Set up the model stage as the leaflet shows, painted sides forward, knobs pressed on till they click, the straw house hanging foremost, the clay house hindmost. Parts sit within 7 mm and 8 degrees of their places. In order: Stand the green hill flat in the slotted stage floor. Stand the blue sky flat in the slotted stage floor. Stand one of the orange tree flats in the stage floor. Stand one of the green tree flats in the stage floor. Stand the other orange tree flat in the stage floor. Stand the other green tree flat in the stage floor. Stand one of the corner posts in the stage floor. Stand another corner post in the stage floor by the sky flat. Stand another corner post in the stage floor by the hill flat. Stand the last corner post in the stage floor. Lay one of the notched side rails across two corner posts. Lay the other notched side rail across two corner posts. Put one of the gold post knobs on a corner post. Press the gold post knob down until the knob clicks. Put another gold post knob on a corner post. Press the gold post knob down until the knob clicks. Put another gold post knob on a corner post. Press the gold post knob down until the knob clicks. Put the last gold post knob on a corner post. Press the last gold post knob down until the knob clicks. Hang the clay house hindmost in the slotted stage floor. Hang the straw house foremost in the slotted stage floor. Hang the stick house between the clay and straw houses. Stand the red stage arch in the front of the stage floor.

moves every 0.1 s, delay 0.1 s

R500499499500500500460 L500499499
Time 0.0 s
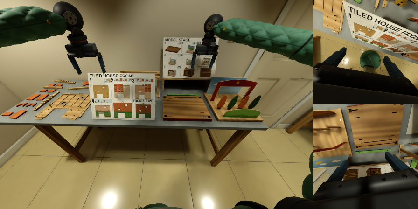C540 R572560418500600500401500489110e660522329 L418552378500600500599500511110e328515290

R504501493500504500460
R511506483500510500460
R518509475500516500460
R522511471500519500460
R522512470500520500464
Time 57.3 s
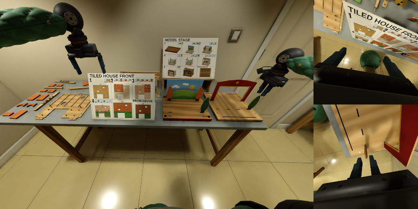C540 R665592389500600500501500600022e695547267 L417552379500600500599500511110e328515291

R499521499
R499519499501499499500
R499512499
hold
hold
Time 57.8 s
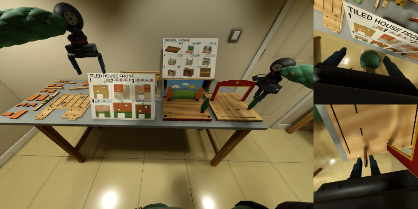C540 R665601390501600500500500600022e695548266 L417552379500600500599500511110e327515291

R499497499500500500478
hold
hold
hold
R499496499
R499487499
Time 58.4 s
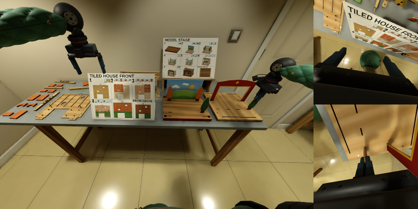C540 R665601390500600500500500600003e695548266 L417552379500600500599500511110e328515291

R499478499
R497477498
R495482497
R490487496
R484490494
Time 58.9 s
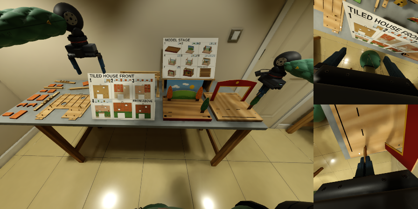C540 R664593389500600500500500600003e695547266 L417552379500600500599500511110e328515291

R472491490501500500500
R460489486
R450487483502500500500
R447486482502500501500
R446486481502500501500
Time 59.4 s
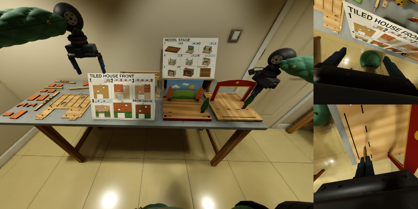C540 R646588383501600503500497600003e695547266 L417552378500600500599500511110e328515291

R446486481e497493512 Le503501505
R447487482501500500500
R442485481502500500500
R442485480502500500500
R445487481502500501500
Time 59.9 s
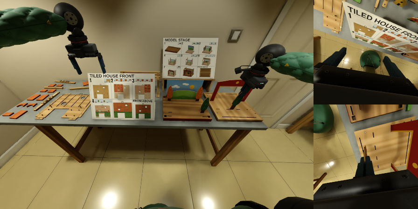C540 R619582374501600506501494600003e694545270 L417552379500600500599500511110e328515291

R445489484
R445492487502500501500e490485532
R449495492
R453497496502500500500
R458501499
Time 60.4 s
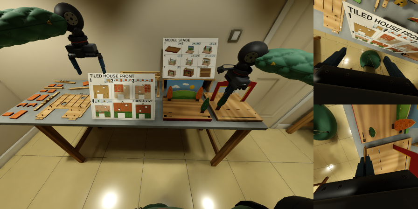C540 R592579367500600509501491600003e691539282 L418552379500600500599500511110e328515291

R459503501501500500500
R460504503501500501500
R461505505502500501500e480488538
R461506505502500500500
R460506505502500500500
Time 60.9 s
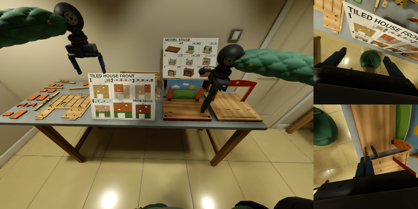C540 R572581369500599511501489599003e683534299 L418552378500600500599500511110e328515291

R461506505
R461506506502500500500
R461506506e473492539
R462506505e472492537
R462505505502500501500e471492535
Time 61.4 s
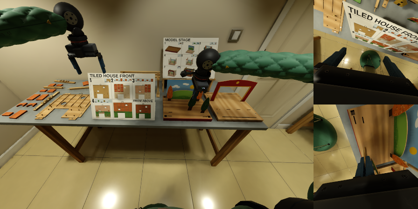C540 R552585371501599514501486599003e671529318 L418552378500600500599500511110e328515291

R461506505
R461505505502500500500
R462506505
R466506504501499500500
R473505504
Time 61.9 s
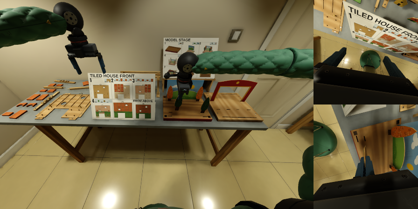C540 R532589374501599516501484599003e656526335 L418552378500600500599500511110e328515291

R482505503501500501500
R489506501e487501511
R494509501501500500500
R497509501
R499507500
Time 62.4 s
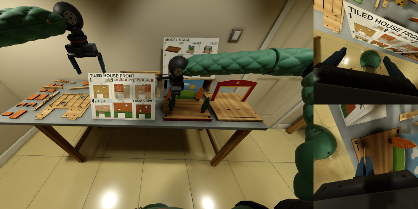C540 R524593376501599517501483599003e648526342 L418552378500600500599500511110e328515290

hold
hold
hold
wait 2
R502499500
hold
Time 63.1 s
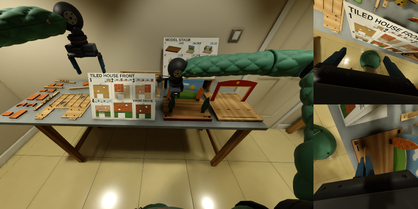C540 R524594376501598517501483598003e647527342 L418552378500600500599500511110e328515290

R502499500
hold
R501499499
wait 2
R500501499
R500503499
R500503499
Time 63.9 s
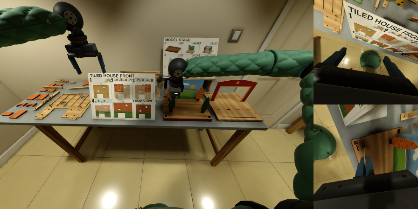C540 R525595376501599517501483598003e647527342 L418552378500600500599500511110e328515290

R501501498
R501501495
R501501496499500500500
R500501500494500500500
R500501506490500501500
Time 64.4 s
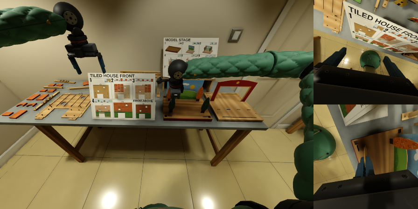C540 R525596375501598518501482598003e648528342 L418552378500600500599500511110e328515291

R501500509488500501500
R501501509490500501500
R501501507493500500500
R501501505496500500500
R501500502498500500500
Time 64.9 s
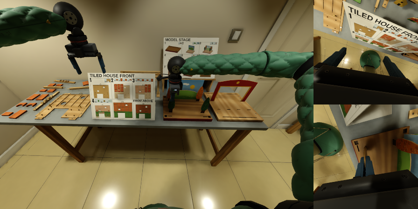C540 R525597379500600502501498600003e645529344 L418552378500600500599500511110e328515290

hold
hold
R500503499
R500506499
R501505499
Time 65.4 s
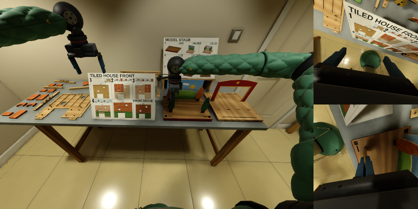C540 R525598380500600500501500600003e645530345 L418552378500600500599500511110e328515290

R501501499500500500514
hold
hold
hold
R501497500
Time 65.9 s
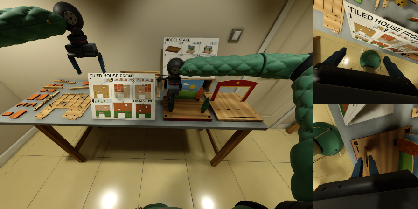C540 R525599380501600500501500600017e645531345 L418552378500600500599500511110e328515290

R501487499e498495501
R501476499e498489500
R500469499e497487500
R500466499e497488500
R500461499e498486499
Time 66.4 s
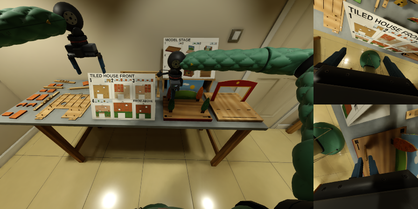C540 R525590380500600500501500600017e645527344 L418552378500600500599500511110e328515290

R501457499e497485499
R501457499e496485499
R501464499e496488500
R500479499e496495502
Re496499503
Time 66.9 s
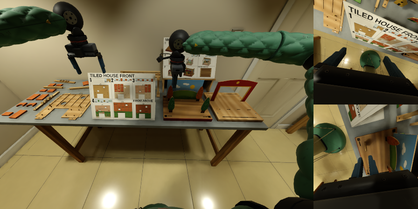C540 R525571380500600500501500600017e645518342 L418552378500600500599500511110e328515290

R501499499
hold
hold
R501496499 L501496498
R500493499e497497503 L501492499e503495505
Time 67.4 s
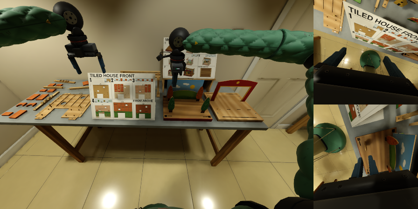C540 R525570380501600500501500600017e645517342 L418552378500600500599500511110e328515290

R500488499e497491503 L501487499e503489505
R501484499e498487503 L501483499e502485506
R501480498e498484503 L501480498e502482506
R501476499e497481503 L501475499e503479506
R501473499e497481503 L501473499e504480506
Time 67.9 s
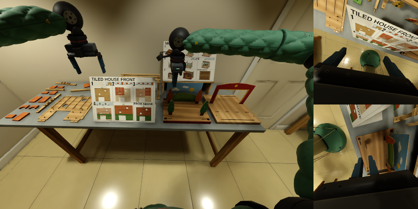C540 R525570380501600500501500600017e645518342 L418552378500600500599500511110e328516290

R501474499e497481503 L501473499e503480506
R501476499e497480503 L501476499e503479506
R501478499e497481503 L501477499e503479505
R500478499e497483503 L501479499e503482506
R500479499e497484504 L501479498e503483506
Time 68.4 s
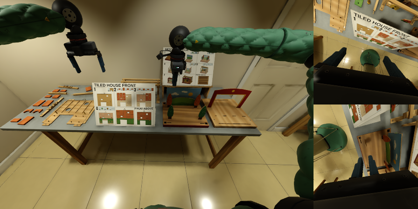C540 R525569380501600500501500600017e645518341 L418550378500600500599500511110e329515290

R501478499e497482503 L501478499e503481506
R501478499e498482503 L501477499e503481506
R501478498e498482503 L501478499e503481506
R501480498e497483504 L501479498e503481505
R501480499e497483503 L501479498e503481506
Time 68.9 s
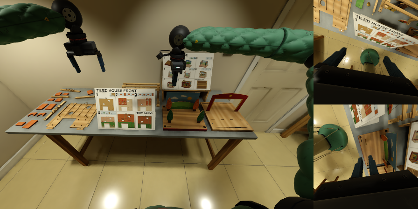C540 R525569380501600500501500600017e645518341 L418550378500600500599500511110e329516290

R501478499e497482503 L501478499e503481506
R501478499e497483503 L501478499e503481506
R501478499e497483504 L501478499e503482506
R501479499e497483504 L501478499e503481506
R501477499e497481503 L501477499e503480506
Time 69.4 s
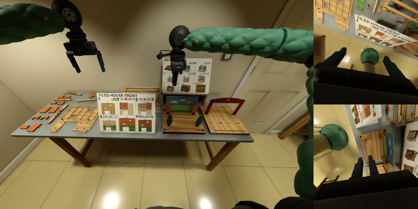C540 R525568380501600500501500600017e645518341 L418550378500600500599500511110e329516290

R501478498e497482503 L501478498e503481506
R501479499e497482504 L501478498e503481506
R500477499e497481504 L501476499e503479506
R501478499e497481504 L501477499e503480506
R501476499e497480503 L502476499e503479506
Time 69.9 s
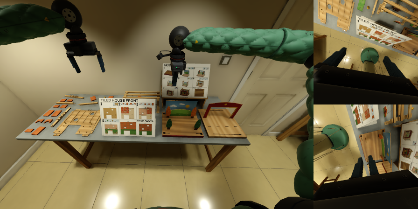C540 R525569380501600500501500600017e645518341 L418550378500600500599500511110e329516290

R501477498e497482503 L502478498e503480506
R500478498e497483504 L501479498e503481506
R501478499e497482504 L501477499e503480506
R501478499e497481504 L501477499e503480507
R501477499e497480503 L501476499e503479507
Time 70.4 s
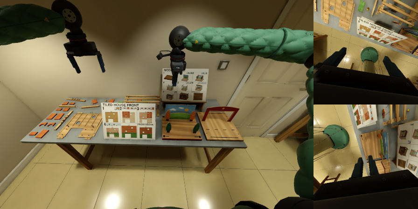C540 R525569380501600500501500600017e645518341 L418550378500600500599500511110e329516289

R501477498e497480504 L501477498e503479506
R501481498e497482504 L501481498e503480506
R501485498e497487504 L501485499e503485506
R501490499e497493504 L501489499e504491507
Re497499504 Le504497507
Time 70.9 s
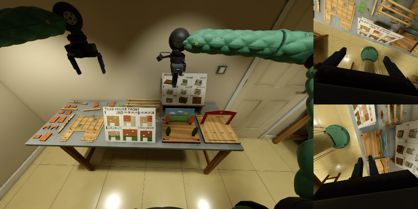C540 R525570380501600500501500600017e645518341 L418552377500600500599500511110e328516289

hold
hold
hold
R501497498
hold
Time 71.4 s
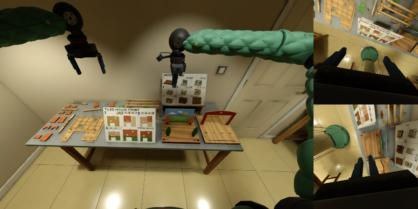C540 R525571380501600500501500600017e645518341 L418552377500600500599500511110e328515289

B501503499
B504509498
B508517497
B511525495
B514533493
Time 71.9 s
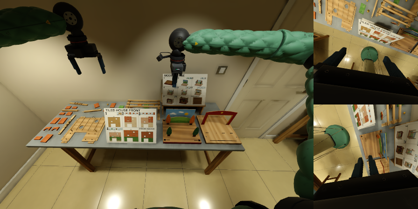C540 R524571380500600500501500600017e644518342 L417552378500600500599500511110e328515289

B518540492
B520545491
B522550491
B524555490
B525557489
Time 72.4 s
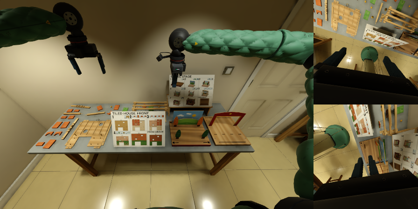C540 R525571380501600500501500600017e647518341 L418552378500600500599500511110e331515288

B526558488
B526558489
B525558489
B525557489
B523552490
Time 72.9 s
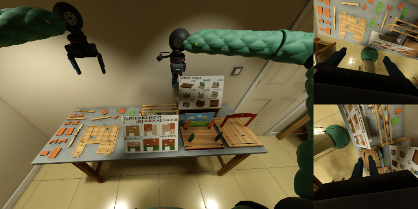C540 R525571380501600500501500600017e648518341 L418552377500600500599500511110e331515287

L503497498 B522548491
B519542492
B516537493
B512530494
B509521495
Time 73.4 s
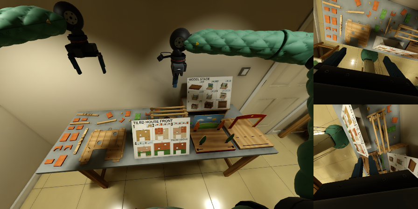C540 R526571379501600500501500600017e648518340 L419552377500600500599500511110e331515288

B506513497
hold
hold
hold
L500499499
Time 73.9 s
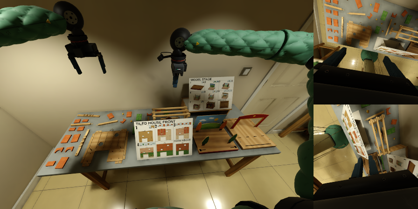C540 R526570379501600500501500600017e646518340 L419552377500600500599500511110e329515290

hold
hold
hold
hold
R483499496502505499508 L490509488500499500500
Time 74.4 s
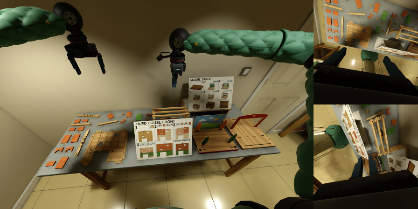C540 R525571380501600500501500600017e645518341 L418552377500600500599500511110e329515289

R465499494504511499500 L478520477500498500500
R448498492505514499500e451487530 L466529469500497500500
R444497492505515499500e449485528 L462531467500497500500
R441498491505516499500e442486529 L461533466500497500500
R442499492505517499500e441487527 L463533467500497500500
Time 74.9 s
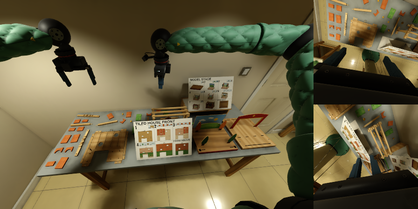C540 R504570377503600507521493597025e629512350 L404565365500600500599500515110e320523275

R445499493506516500500e440487523 L465532468500497500500
R446499493506516500500 L466532467500497500500
R447499493506516501500 L466532467500497500500
R447499493507516501500 L466531467500497500500
R451506496507517501500 L465532467500497500500
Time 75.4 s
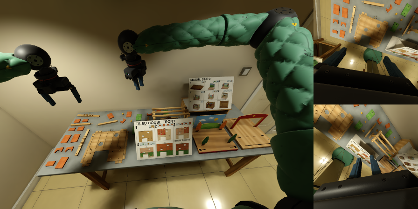C540 R475570374507599515548484586025e601504360 L386582349500600500598500520110e311536251

R457514500507518501500e444497511 L464532467500497501500
R471526508508519502500 L464532467500497501500
R485535514508518502500 L466531467500497500500
R500545519508517503500 L467532468500497500500
R509548523508516503500 L466531468500497500500
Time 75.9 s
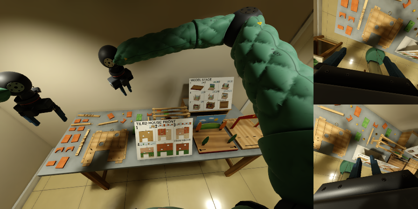C540 R459583377512596524573475564025e579503365 L368600333501600501597499525110e309547224

R513550524507516503500 L465531468500497501500e505515454
R512550523507515503500 L464531467500497501500e506515456
R511551523508515503500 L463532467500497500500e507512457
R511548522508515503500e491527508 L465531468500497500500e507509462
R512549522507514504500e492530508 L468529471500497500500e507507469
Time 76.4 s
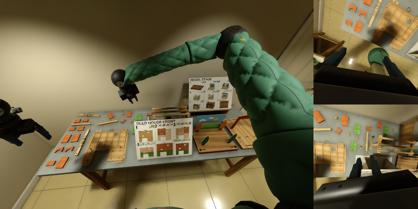C540 R464609390515593533589473537025e576515369 L349617316500600500595500530110e312555197

R512550524507513504500e492533508 L474523476500497500500e506506476
R513551523506511503500e492536507 L486513485e503502489
R513551523505509502500e493535506 L496503494
R512549523504506502500e493535505
R512550522e494535504 L501498500500500501500
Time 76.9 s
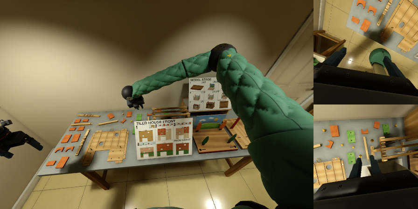C540 R469636403517590539596475516025e575531373 L340626308500600500594499533110e316558185

R512551522501502501500e491538504 L501498499
R512550522e492537503 Le498499508
R511549522e491536502 Le498501507
R512553521
R510547522
